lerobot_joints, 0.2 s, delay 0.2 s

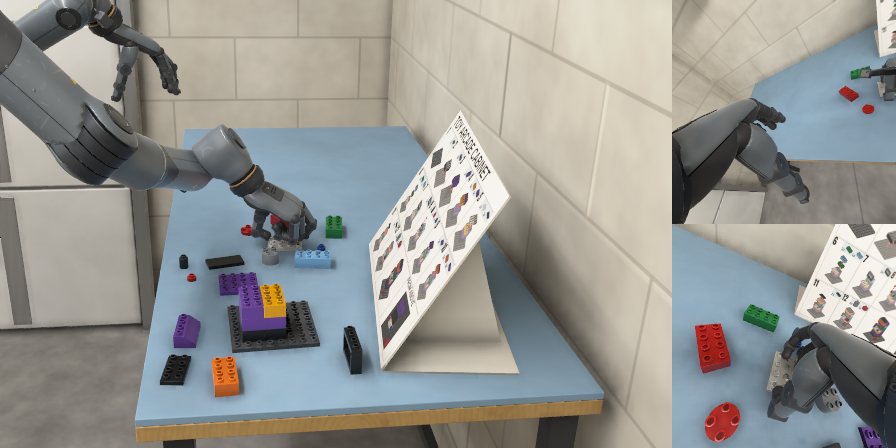R joints 33 26 -58 67 5 -62 111, 649 -175 9, 14 17 -98, 69 -73 -3, 27, tips 17 13 110, 26 70 109, 6 44 74, -13 40 67. L joints 17 23 -31 123 6 -94 41, 528 121 248, 0 0 -100, -100 0 0, 96, tips 17 13 122, 29 -106 123, 6 -107 125, -18 -107 121. Torso joints 794. Base. Camera -115 -1295 617, 57 72 -39, 79 -61 2
{"right_j1.pos": 33.2, "right_j2.pos": 26.5, "right_j3.pos": -58.0, "right_j4.pos": 66.9, "right_j5.pos": 5.4, "right_j6.pos": -62.4, "right_j7.pos": 110.7, "right_grip.pos": 29, "right_thumb_x.pos": 17.1, "right_thumb_y.pos": 13.3, "right_thumb_z.pos": 110.1, "right_index_x.pos": 26.1, "right_index_y.pos": 70.5, "right_index_z.pos": 109.1, "right_middle_x.pos": 5.6, "right_middle_y.pos": 43.9, "right_middle_z.pos": 74.5, "right_ring_x.pos": -13.1, "right_ring_y.pos": 40.0, "right_ring_z.pos": 66.9, "left_j1.pos": 16.6, "left_j2.pos": 23.0, "left_j3.pos": -30.5, "left_j4.pos": 123.0, "left_j5.pos": 5.7, "left_j6.pos": -94.5, "left_j7.pos": 41.4, "left_grip.pos": 100, "left_thumb_x.pos": 16.9, "left_thumb_y.pos": 12.6, "left_thumb_z.pos": 122.0, "left_index_x.pos": 29.1, "left_index_y.pos": -106.0, "left_index_z.pos": 123.5, "left_middle_x.pos": 5.6, "left_middle_y.pos": -106.9, "left_middle_z.pos": 124.6, "left_ring_x.pos": -18.0, "left_ring_y.pos": -107.0, "left_ring_z.pos": 121.0, "t1.pos": 794.3, "forward.pos": 0.0, "left.pos": 0.0, "turn_left.pos": 0.0}

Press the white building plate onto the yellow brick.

{"right_j1.pos": 33.2, "right_j2.pos": 26.4, "right_j3.pos": -58.0, "right_j4.pos": 66.8, "right_j5.pos": 5.4, "right_j6.pos": -62.4, "right_j7.pos": 110.7, "right_grip.pos": 26, "right_thumb_x.pos": 17.2, "right_thumb_y.pos": 12.2, "right_thumb_z.pos": 110.8, "right_index_x.pos": 24.8, "right_index_y.pos": 62.3, "right_index_z.pos": 109.1, "right_middle_x.pos": 5.6, "right_middle_y.pos": 43.9, "right_middle_z.pos": 74.6, "right_ring_x.pos": -13.3, "right_ring_y.pos": 39.9, "right_ring_z.pos": 67.0, "left_j1.pos": 16.6, "left_j2.pos": 23.0, "left_j3.pos": -30.5, "left_j4.pos": 123.0, "left_j5.pos": 5.7, "left_j6.pos": -94.5, "left_j7.pos": 41.4, "left_grip.pos": 100, "left_thumb_x.pos": 16.8, "left_thumb_y.pos": 12.6, "left_thumb_z.pos": 122.0, "left_index_x.pos": 29.1, "left_index_y.pos": -106.0, "left_index_z.pos": 123.5, "left_middle_x.pos": 5.6, "left_middle_y.pos": -106.9, "left_middle_z.pos": 124.6, "left_ring_x.pos": -18.0, "left_ring_y.pos": -107.0, "left_ring_z.pos": 121.0, "t1.pos": 794.3, "forward.pos": 0.0, "left.pos": 0.0, "turn_left.pos": 0.0}
